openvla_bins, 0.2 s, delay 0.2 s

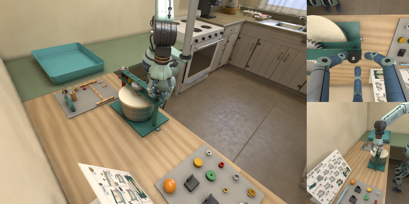R 21 -41 693, -7 76 65, 22 65 -73, 43, tips 0 -34 148, 25 13 147, -22 13 147. Base. Camera 661, 7 -76 -64

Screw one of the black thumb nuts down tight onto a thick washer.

122 133 123 130 99 104 63 128 128 128 128 128 128 130 129 127 128 129 128
